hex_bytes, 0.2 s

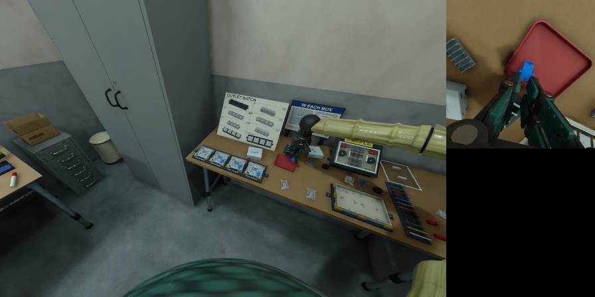R 406 578 635, 5 98 20, -97 0 23, 12. Base. Camera 1436, 0 65 76, 100 0 0

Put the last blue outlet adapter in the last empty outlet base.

7FC9B16D28017F8843EE9800800800
